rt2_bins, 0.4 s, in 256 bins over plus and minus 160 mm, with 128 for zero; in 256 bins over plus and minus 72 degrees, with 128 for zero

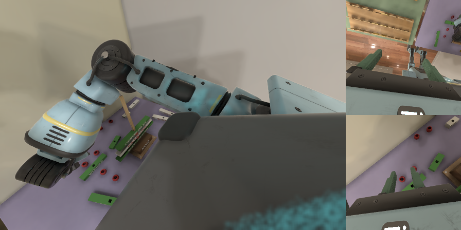R 604 -93 105, 61 -33 -72, -47 -88 1, 38. L 372 344 548, 0 0 -100, 0 -100 0, 110. Base. Head -63 45. Camera 152 -72 551, 32 -63 -71, -89 -46 0

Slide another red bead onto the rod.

0 136 137 98 127 126 137 166 128 128 128 128 128 128 0 128 128 128 128 128
